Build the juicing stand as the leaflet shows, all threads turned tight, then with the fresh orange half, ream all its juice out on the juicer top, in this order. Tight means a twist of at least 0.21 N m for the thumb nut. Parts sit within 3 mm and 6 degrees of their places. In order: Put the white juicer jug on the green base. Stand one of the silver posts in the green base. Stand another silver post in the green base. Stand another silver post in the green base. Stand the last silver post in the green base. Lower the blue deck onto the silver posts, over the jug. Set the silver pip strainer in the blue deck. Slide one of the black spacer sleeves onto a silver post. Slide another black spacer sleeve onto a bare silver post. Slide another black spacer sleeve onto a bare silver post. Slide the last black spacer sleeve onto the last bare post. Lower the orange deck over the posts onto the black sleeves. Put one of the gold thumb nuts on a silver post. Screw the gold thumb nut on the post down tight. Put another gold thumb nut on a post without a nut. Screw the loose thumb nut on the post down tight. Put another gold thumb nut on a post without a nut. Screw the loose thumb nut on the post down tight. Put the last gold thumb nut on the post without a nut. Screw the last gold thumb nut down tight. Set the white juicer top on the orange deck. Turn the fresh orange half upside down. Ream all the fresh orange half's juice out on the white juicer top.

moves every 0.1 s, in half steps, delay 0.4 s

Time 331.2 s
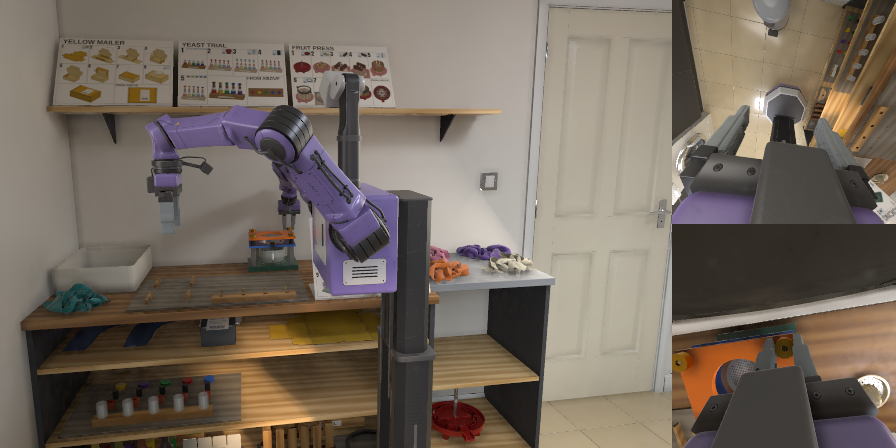C510 R445606804495594533599499516026e455531705 L400558545500600500482500598094e472503502

R503498499500546500500
R503498499500546500500
R503498499502544501500
R503498499502544501500
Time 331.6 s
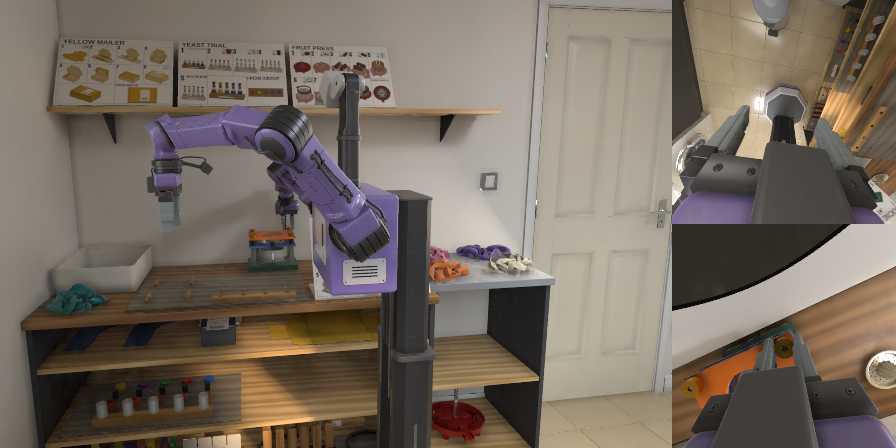C510 R445606804504594534599499489026e450534704 L400558545500600500482500598094e472503502

R503498499502544501500
R503498499500542500500
R503498499500530500500
hold
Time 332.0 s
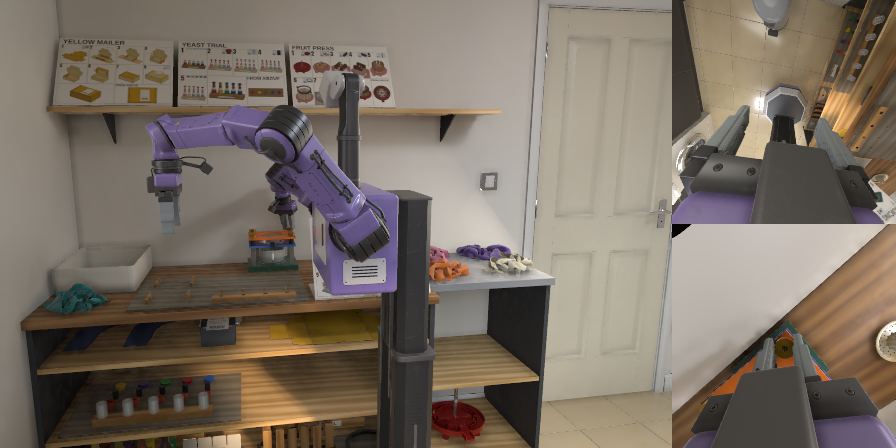C510 R446606804512594532594499465026e449538705 L400558545500600500482500598094e472503502

R500498500
hold
hold
R500498500502484501511
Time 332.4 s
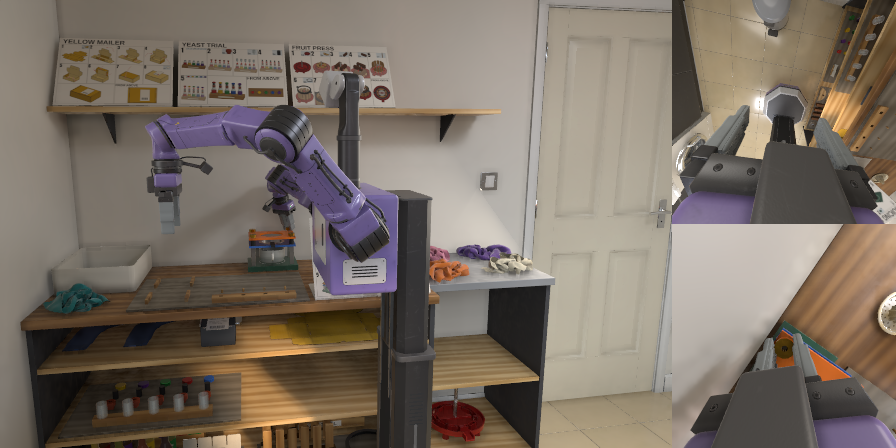C510 R446606804520594528582499443026e450542707 L400558545500600500482500598094e472503502

R500498500500470500500
R498498499500458500500
R498498499500456500500
R497498501500454500500
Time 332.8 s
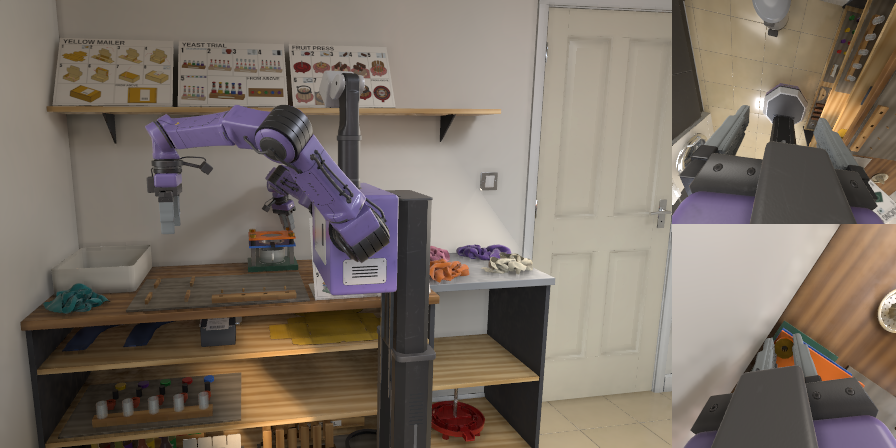C510 R446606804520594527581499442028e451543707 L400558545500600500482500598094e472503502

R500500500500454500500
R497500501500454500500e502482494
R498500499500456500500
R498500499500456500500
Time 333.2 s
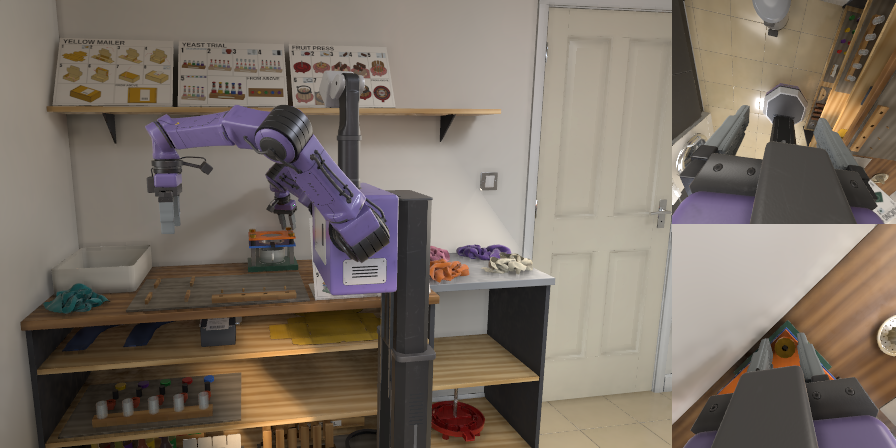C510 R446605804514594531592500460037e449539705 L400558545500600500482500598094e472503502

R500500500500456500500
R500500500500454500500
R500500500500454500500
R498500499500454500500
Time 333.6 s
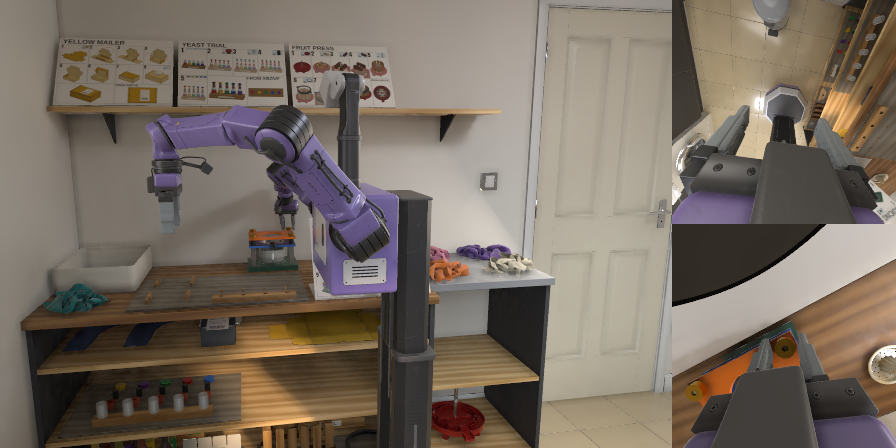C510 R445606804504594534600500490037e450535704 L400558545500600500482500598094e472503502

R498500499500456500500
R498500499500456500500
R498498499500456500500
R498498499500454500500
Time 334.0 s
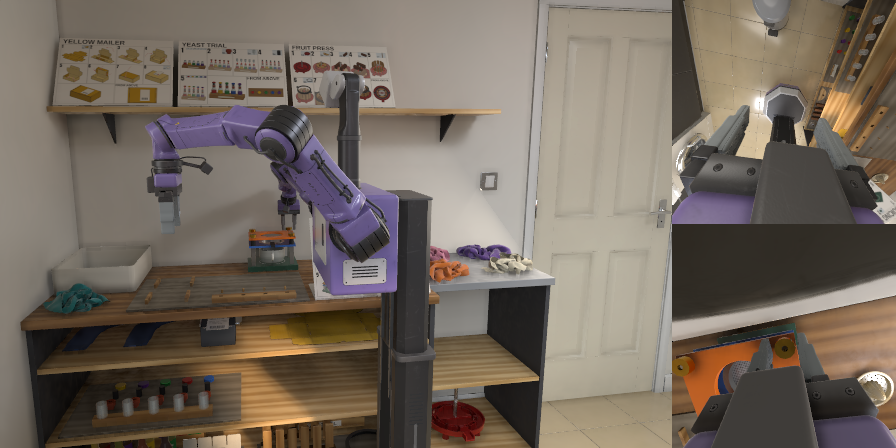C510 R445606804494594534598500519037e453532705 L400558545500600500482500598094e472503502

R499500497500454500500
R499500497500456500500
R499500497500456500500
R500500500500456500500
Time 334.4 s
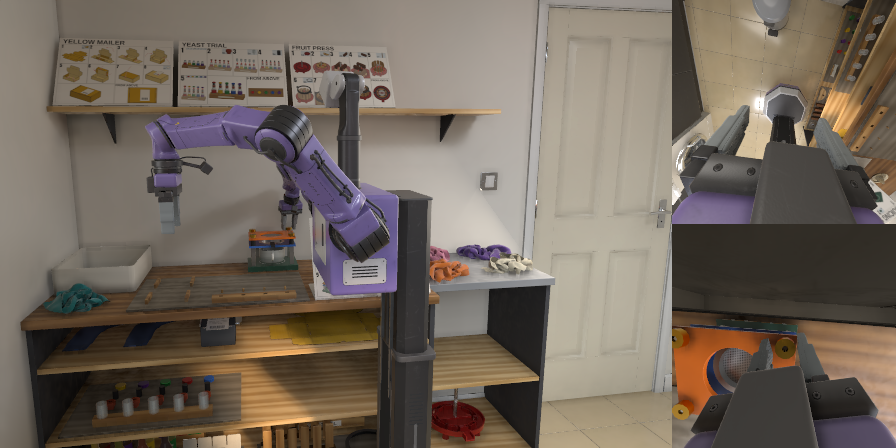C510 R445606804486594531591500542037e458530707 L400558545500600500482500598094e472503502

R498500499500458500500
R498500499499470502500
R501500498500488500483
R500498500500512500500
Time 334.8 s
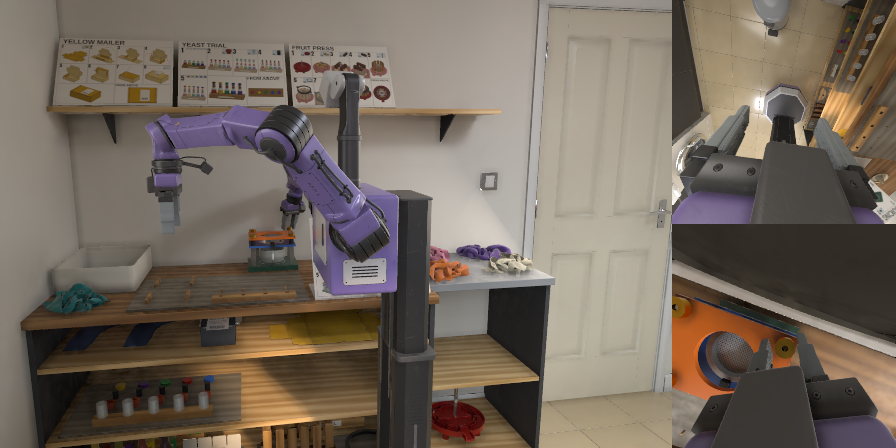C510 R445606804478594525574499568037e463529709 L400558545500600500482500598094e472503502

R502498501500530500500
R502498501500542500500
R503498499500544500500e466494482
R503498499500546500500
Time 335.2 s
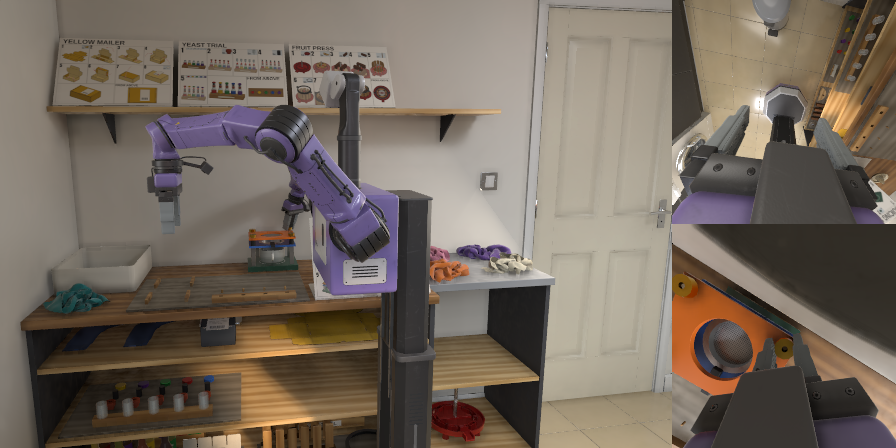C510 R444606804473594521562500579026e467531712 L401558545500600500482500598094e472503502

R503498499500544500500
R503498499500546500500
R503498499500544500500
R503498499500546500500
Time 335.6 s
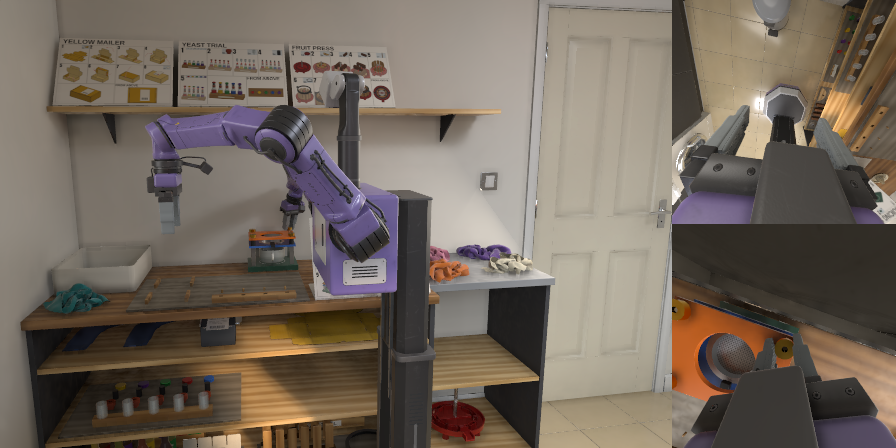C510 R445606804479594527579500561026e463530709 L400558545500600500482500598094e472503502

R503498499500546500500
R503498499500546500500
R503498499500544500500
R503498499500544500500
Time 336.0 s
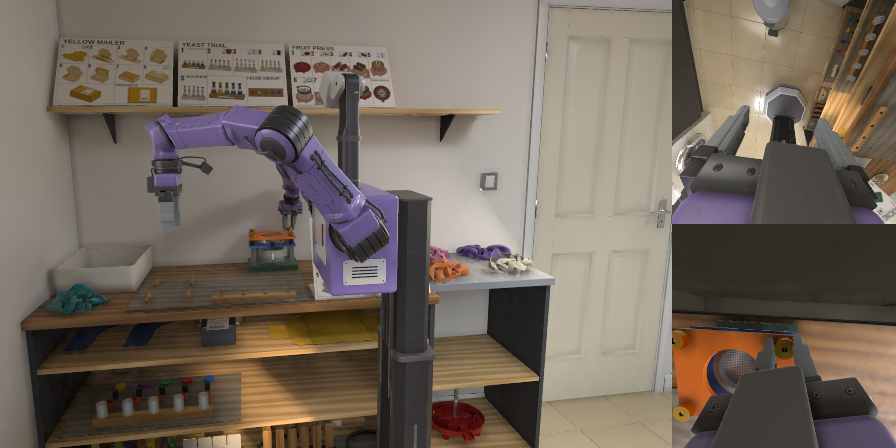C510 R445606804488594532593500537026e457530707 L400558545500600500482500598094e472503502

R503498499500544500500
R501498498500544500500
R501498498500544500500
R501498498500546500500
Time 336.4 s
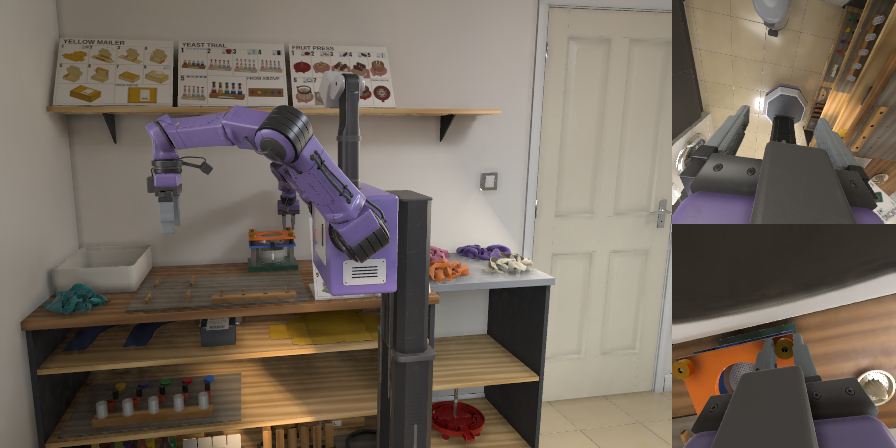C510 R445606804496594534599499513026e453532705 L400558545500600500482500598094e472503502

R501498498502546501500
R501498498502546501500
R501498498502544501500
R501498498499544502500
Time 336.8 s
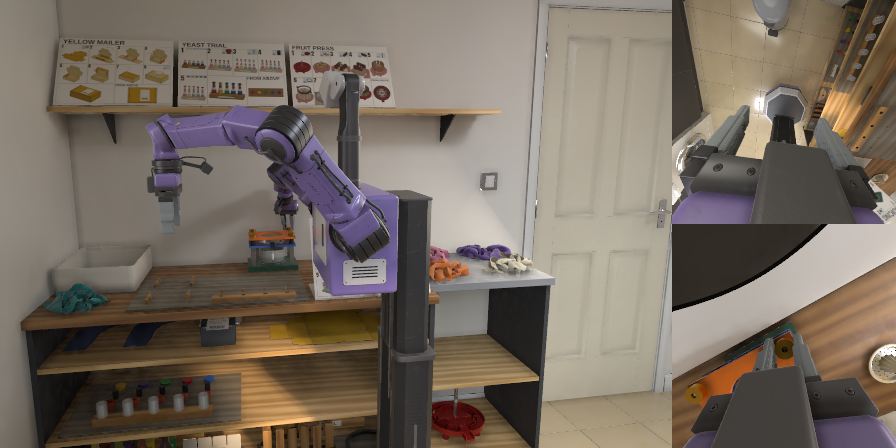C510 R446606804507594533598499482026e450535704 L400558545500600500482500598094e472503502

R501498498499542502500
R501498498500530500500
hold
R501498498502504501500
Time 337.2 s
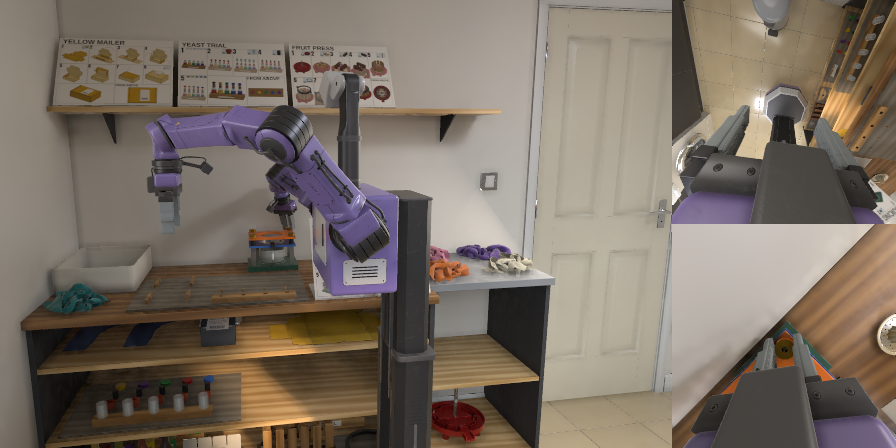C510 R446606804516594531590499456026e449539705 L400558545500600500482500598094e472503502

hold
hold
hold
R498498499500484500511
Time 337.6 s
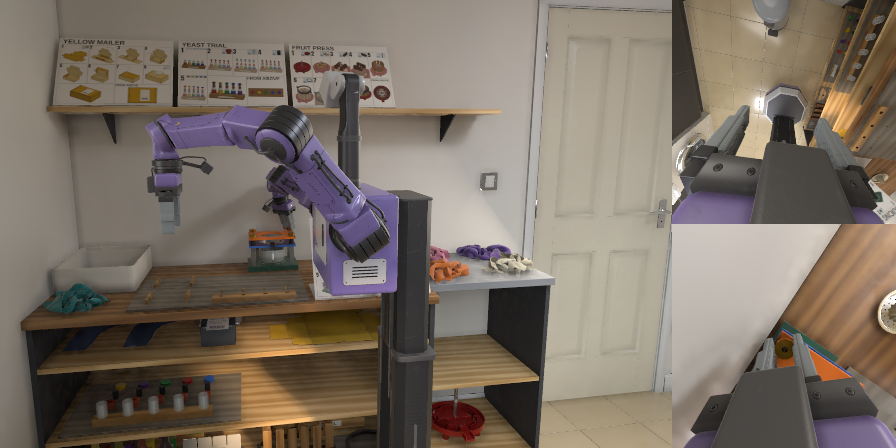C510 R446606804521594527581499442026e451543707 L400558545500600500482500598094e472503502

R498498499500470500500
R498498499500458500500e488478487
R500500500500456500500
R499500502500454500500
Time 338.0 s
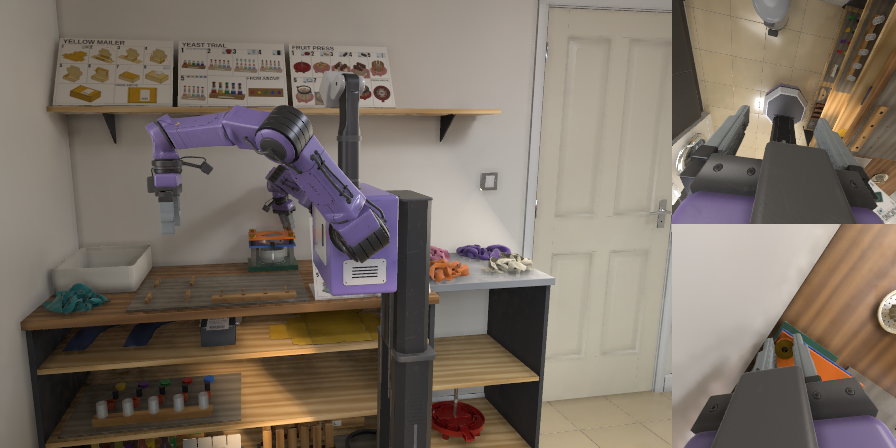C510 R446606804520594528581500441026e451543707 L400558545500600500482500598094e472503502

R499500502500454500500
R497498501500454500500
R498498499500456500500
R498500499500456500500
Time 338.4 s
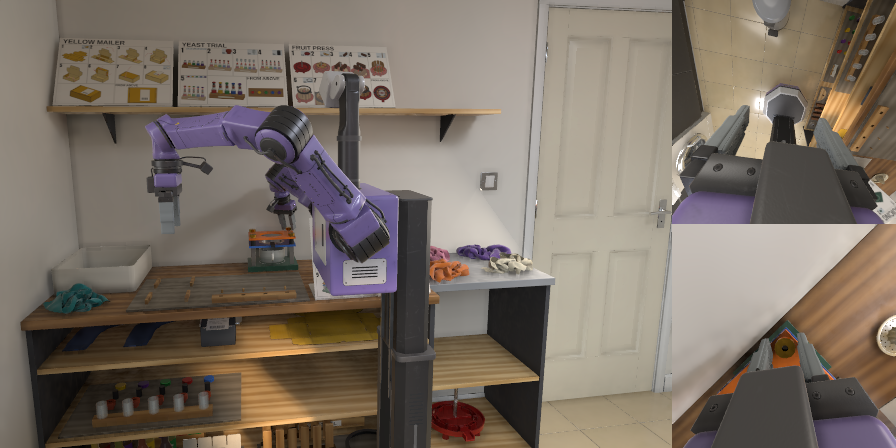C510 R446606804513594532593499463037e449539705 L400558545500600500482500598094e472503502

R498500499500456500500
R498500499500454500500
R500500500500454500500
R500500500500456500500
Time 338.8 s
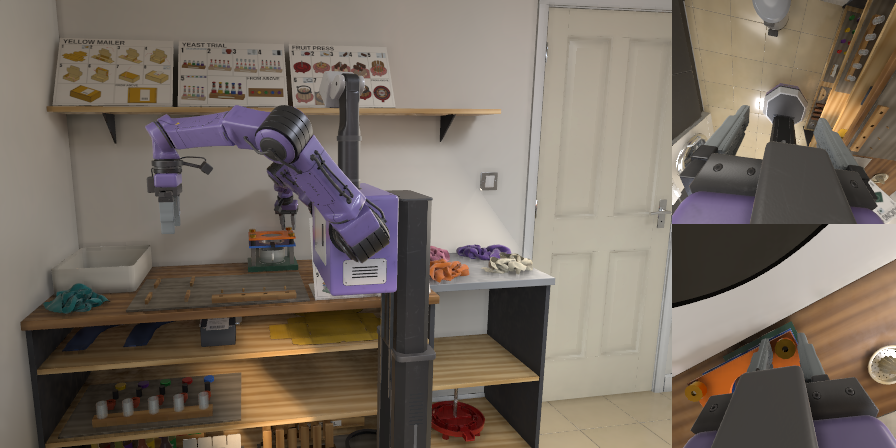C510 R445606804504594534600500491037e450535704 L400558545500600500482500598094e472503502

R500500500500456500500e520490508
R499500497500456500500
R499500497500454500500
R498500499500454500500
